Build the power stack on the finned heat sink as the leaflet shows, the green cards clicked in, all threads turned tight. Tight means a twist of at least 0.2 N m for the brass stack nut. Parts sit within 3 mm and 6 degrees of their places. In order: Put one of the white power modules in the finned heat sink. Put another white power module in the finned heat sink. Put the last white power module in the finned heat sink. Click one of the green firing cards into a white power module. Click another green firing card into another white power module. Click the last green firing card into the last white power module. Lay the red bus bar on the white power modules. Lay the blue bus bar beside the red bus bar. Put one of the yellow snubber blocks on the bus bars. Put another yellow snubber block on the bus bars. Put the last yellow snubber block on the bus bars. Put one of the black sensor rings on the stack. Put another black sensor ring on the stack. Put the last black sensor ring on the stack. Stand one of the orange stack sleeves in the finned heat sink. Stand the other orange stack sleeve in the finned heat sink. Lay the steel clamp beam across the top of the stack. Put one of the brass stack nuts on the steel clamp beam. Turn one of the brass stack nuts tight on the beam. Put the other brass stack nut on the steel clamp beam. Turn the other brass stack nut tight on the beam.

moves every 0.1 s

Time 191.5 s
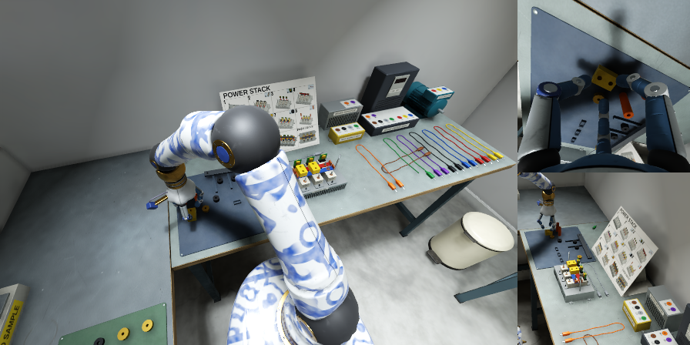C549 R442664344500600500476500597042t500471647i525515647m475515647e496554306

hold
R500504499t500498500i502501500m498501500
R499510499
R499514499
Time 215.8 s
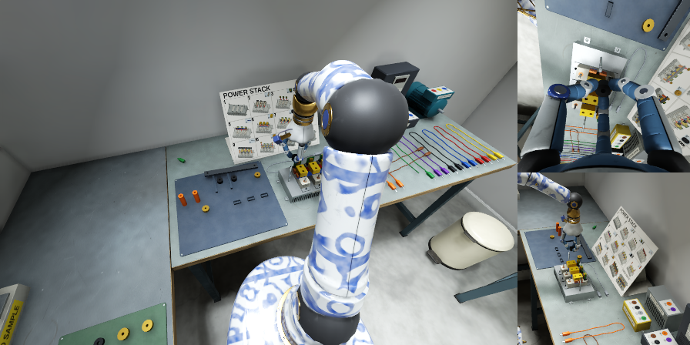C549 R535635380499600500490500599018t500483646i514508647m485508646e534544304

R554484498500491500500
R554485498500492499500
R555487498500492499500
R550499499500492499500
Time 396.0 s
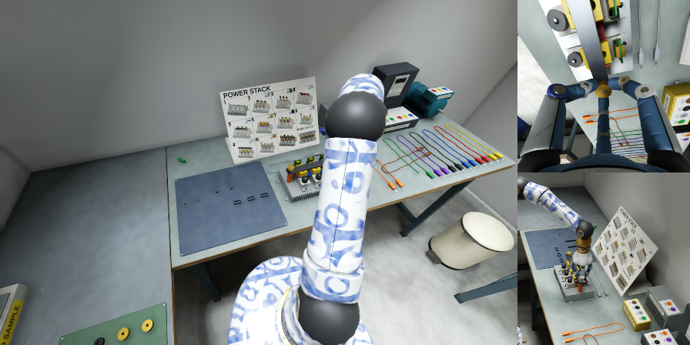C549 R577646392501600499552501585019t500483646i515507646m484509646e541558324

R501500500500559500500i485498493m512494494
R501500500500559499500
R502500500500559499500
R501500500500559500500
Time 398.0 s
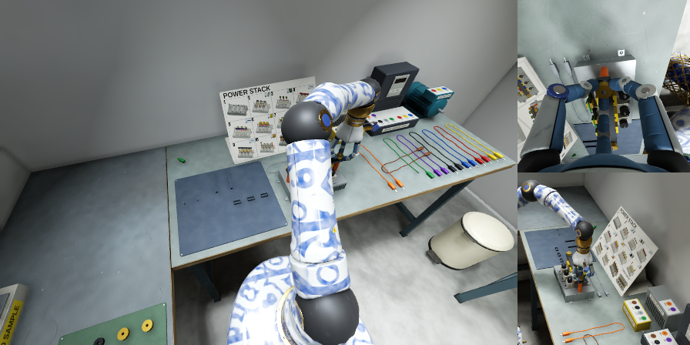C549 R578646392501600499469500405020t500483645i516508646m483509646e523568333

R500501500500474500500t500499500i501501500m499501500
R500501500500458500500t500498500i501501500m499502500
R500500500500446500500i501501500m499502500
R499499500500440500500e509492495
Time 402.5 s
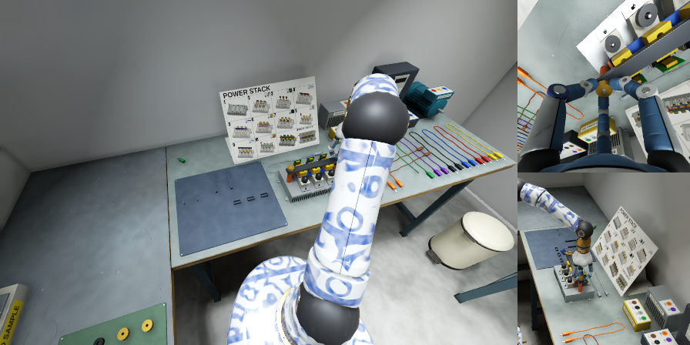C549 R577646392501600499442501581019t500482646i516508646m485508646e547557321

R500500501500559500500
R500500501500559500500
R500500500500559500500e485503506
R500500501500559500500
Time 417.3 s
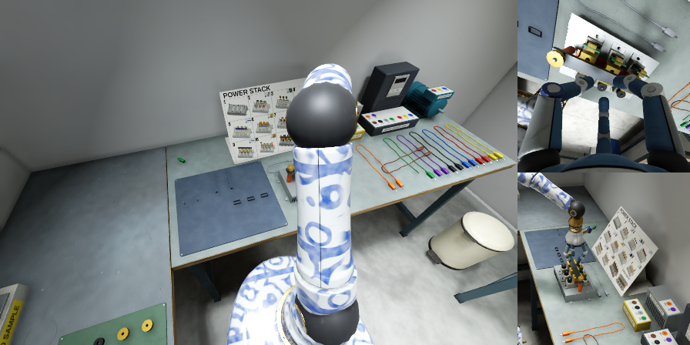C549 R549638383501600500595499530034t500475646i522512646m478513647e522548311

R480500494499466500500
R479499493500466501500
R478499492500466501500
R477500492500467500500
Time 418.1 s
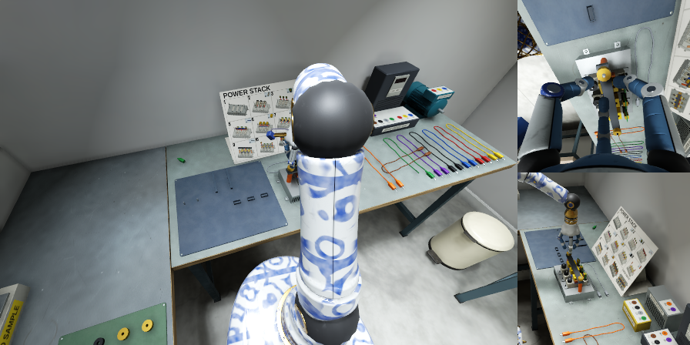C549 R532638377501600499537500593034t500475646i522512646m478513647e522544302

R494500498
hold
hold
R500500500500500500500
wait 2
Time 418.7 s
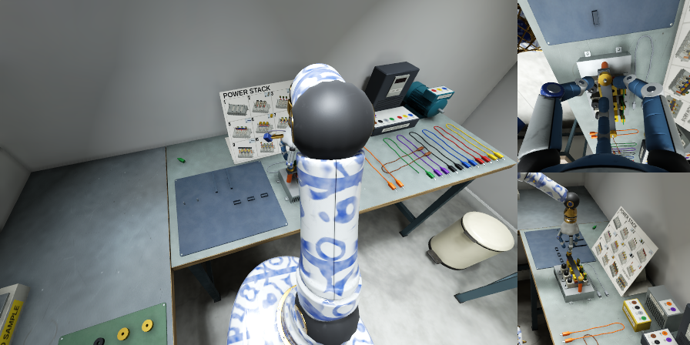C549 R530638376501600499533501595034t500475646i522512646m478513647e522543302

R500504500t500501499i498499499m502498499
R500510501t500506498i491496497m509495497
R500513501t500502500i497499499m503498499
R500514501t500506498i492495497m508495497
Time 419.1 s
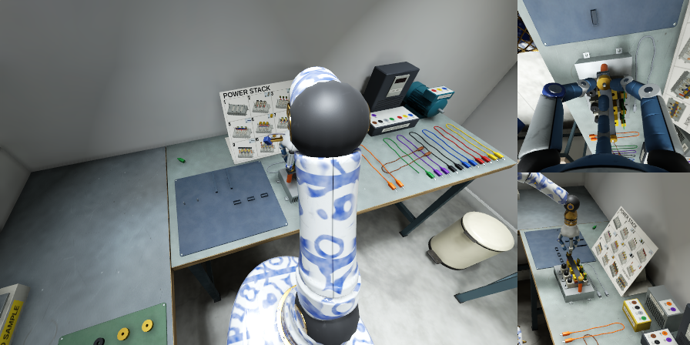C549 R530642377501600499533501594024t500479645i517510645m483510645e522544303

R500513500t500498502i504502502m496502502
R500511500i504502502
R500507501m495503502
Rt500499500i503502501
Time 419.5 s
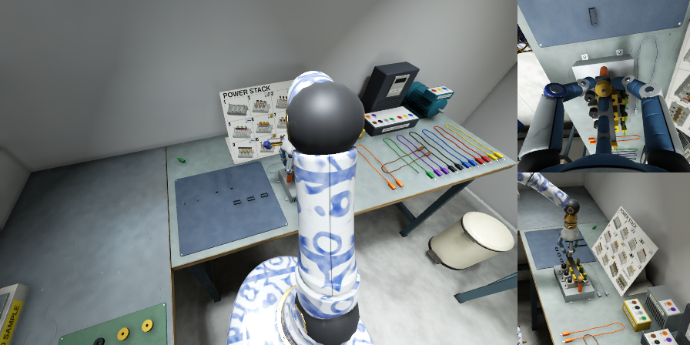C549 R530646377501600499533501594029t500477647i520511646m480511646e521545305

R500500500i501501500
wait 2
Rt500502500i498499500m502499500
R500500500500501500500t500505500i496498500m504498500
hold
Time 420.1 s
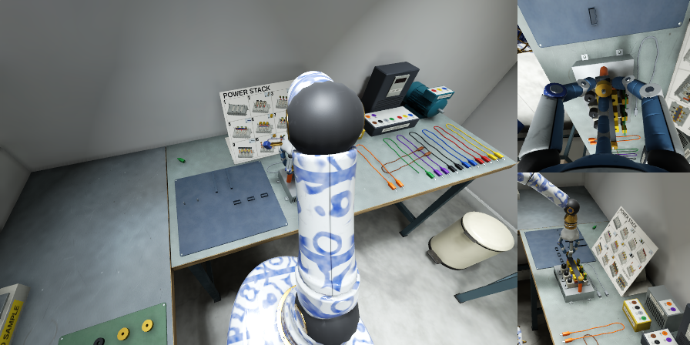C549 R530646377501600499533501594027t500479646i519511646m481511646e521545305

R500500500500503500500t500505500i496498500m504498500
R500500500500509500500t500499500i496498500m504498500
R500500500500517500500t500503498i496498498m504498498
R499500500500529500500t500509496i489494494m511493494
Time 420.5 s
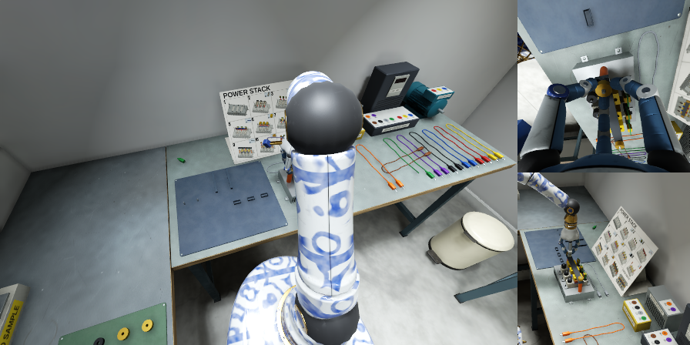C549 R530646377501600499545500589022t500481647i517509647m484510647e521545306

R499500499500539500500t500516493i482490489m517488489e489501501
R500500499500547500500t500516492i482490489m518486488
R499500500500552500500i481492489m516483488
R499500501500555499500i479495489m513481489
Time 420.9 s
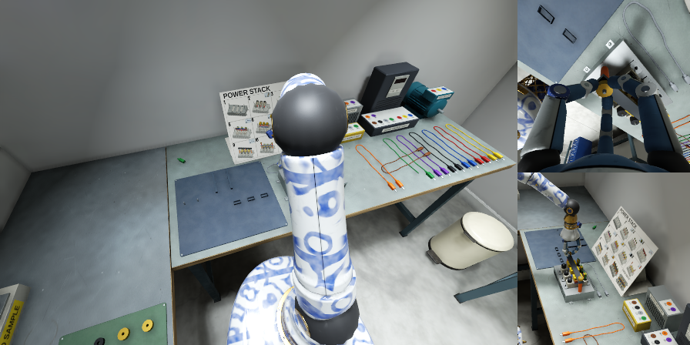C549 R530646377501600499589500545019t500483646i517504645m489514645e516547306

R500499500500554499500i479499490m512479489
R500499500501545499500t500514493i479502491m510477489
R500499500501534500500i478506491m509474489
R501499500500520500500i477507492m507473489
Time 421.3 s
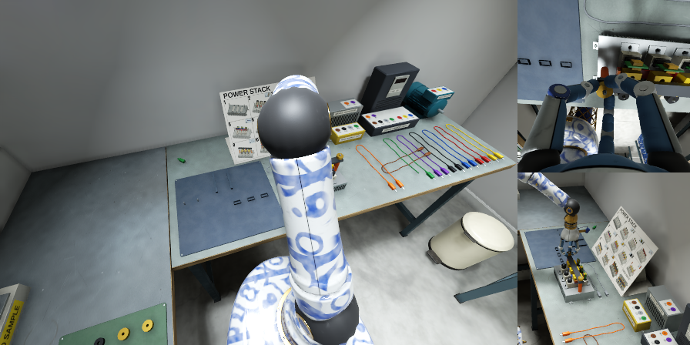C549 R530647377501600499599499483018t500484645i517500644m491516645e512548306

Ri477509492m507472489
hold
Rt501514493i477510491
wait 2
Rt501507497i489501496m507488495
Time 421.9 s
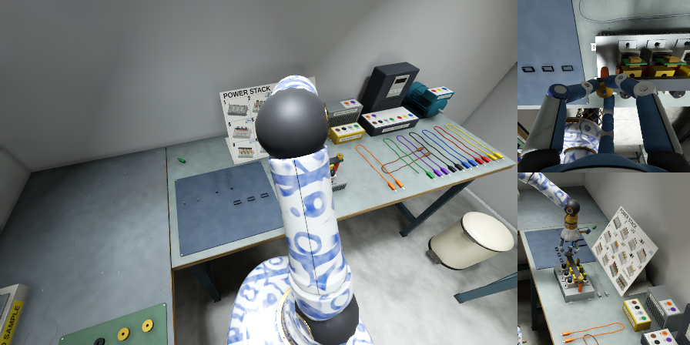C549 R530647377501600499597499477018t500484645i517500644m491516645e512548306

Rt500501500i500500501m501500500
Rt500499500i501501500m499500500
Rt500499500i501502500m497500500
Rt500498499i501503499m497500500
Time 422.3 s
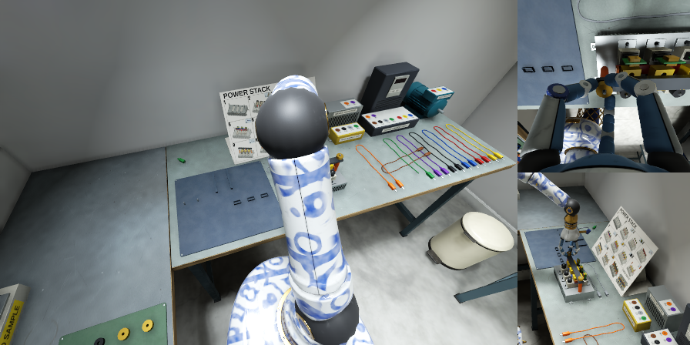C549 R530646377501600499597499476023t500481646i519499644m490518645e512548306

Rt500498499i501503500m497500500
Rt500493500i506508501m491500501
Rt500492501i507510502m490498501
Rt500495501i503511502m491497501
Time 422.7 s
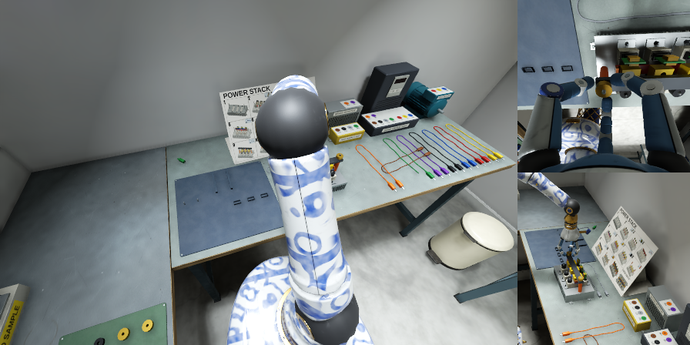C549 R530646377501600499597499476035t500474646i525508646m481516646e512548306

hold
R500497500m497498500
R500493499
R500487499t500499500
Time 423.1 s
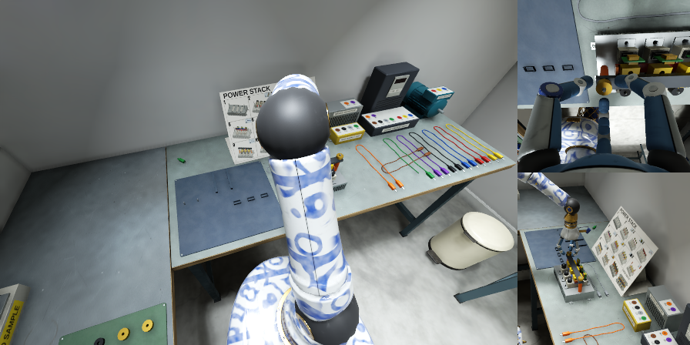C549 R530645377501600499597499476037t500473646i524513646m477514646e512547306

R500480500
R505473499
R515466497
R526466495
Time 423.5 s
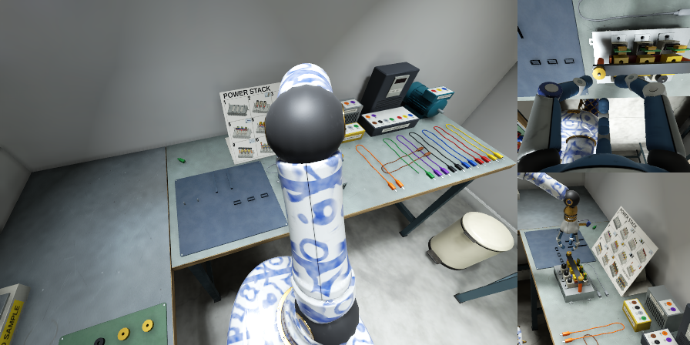C549 R534632376501600499597499476038t500473646i524513646m477514646e515545302

R534472494500500500500
R533481494
R526488495
R515493497
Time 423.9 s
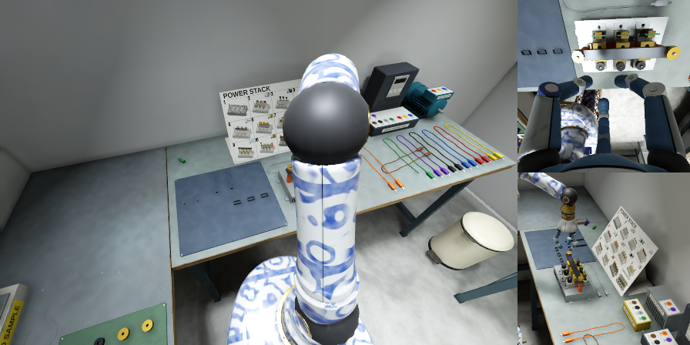C549 R546625374501600499597499476038t500473646i524513646m477514646e520543299

R506497499
hold
R500500500
hold
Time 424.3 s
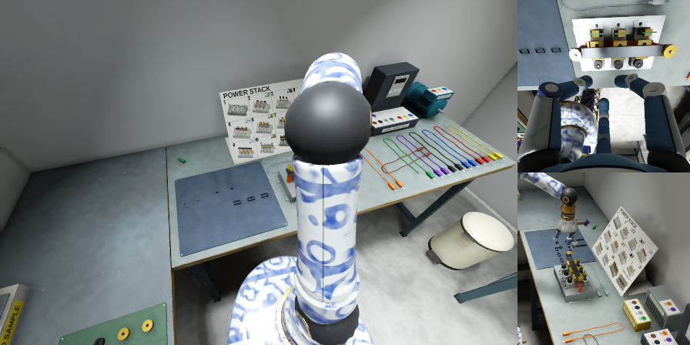C549 R547625374501600499597499476038t500473646i524513646m477514646e521542299

hold
hold
hold
hold
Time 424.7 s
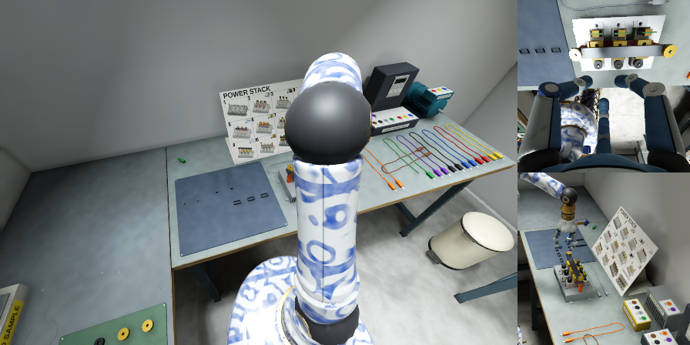C549 R546625374501600499597499476038t500473646i524513646m477514646e521542299

done
